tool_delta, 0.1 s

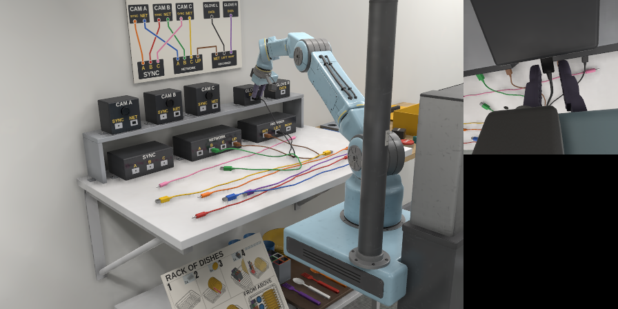R 79 345 1852, -27 91 31, 76 1 65, 22. Base. Camera 1401, -1 30 95, 100 4 0

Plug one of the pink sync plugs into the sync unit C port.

R479496467504500491500 B500500500
